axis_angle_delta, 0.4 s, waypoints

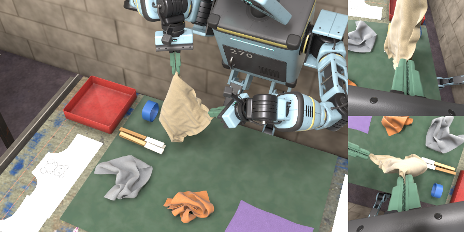R 536 -132 1249, 26 15 -95, 46 -89 -2, 2. L 556 6 1134, -14 -78 -61, -98 17 1, 2. Base. Camera 1405 322 2158, -58 -31 -75, -44 90 -3

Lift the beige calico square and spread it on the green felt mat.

right position: -0.2 -1.8 -1.6; rotation: 0.04 -0.05 1.00 16.1; gripper: 0.0
left position: -0.7 1.0 1.6; rotation: 0.93 -0.13 0.35 9.3; gripper: 0.2
base: 0.0 0.0 0.0
